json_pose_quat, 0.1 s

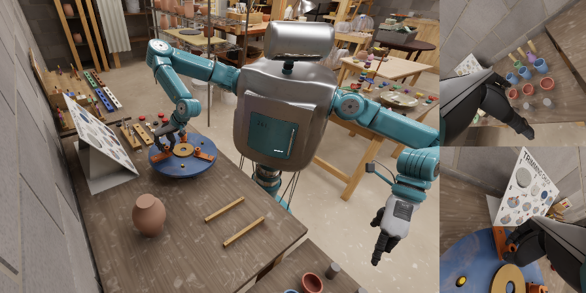R 405 -354 135, -3 0 -100, 27 -96 -1, 15, tips 15 30 124, 24 58 125, 6 63 125. L 474 387 172, 0 0 -100, -100 0 0, 72, tips 15 12 123, 16 -106 124, 6 -44 74. Base. Camera 944 160 706, -71 -36 -61, -47 88 3
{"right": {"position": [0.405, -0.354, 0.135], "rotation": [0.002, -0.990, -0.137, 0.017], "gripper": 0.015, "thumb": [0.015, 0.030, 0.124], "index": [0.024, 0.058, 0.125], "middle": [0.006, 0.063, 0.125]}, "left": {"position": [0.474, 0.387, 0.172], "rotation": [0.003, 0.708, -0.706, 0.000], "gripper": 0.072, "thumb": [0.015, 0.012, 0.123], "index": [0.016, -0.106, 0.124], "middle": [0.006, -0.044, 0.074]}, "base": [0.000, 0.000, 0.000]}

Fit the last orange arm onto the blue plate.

{"right": {"position": [0.405, -0.354, 0.130], "gripper": 0.001, "thumb": [0.017, 0.045, 0.119], "index": [0.022, 0.051, 0.123], "middle": [0.006, 0.055, 0.122]}, "left": {"thumb": [0.016, 0.011, 0.124], "index": [0.016, -0.105, 0.124], "middle": [0.006, -0.044, 0.075]}}
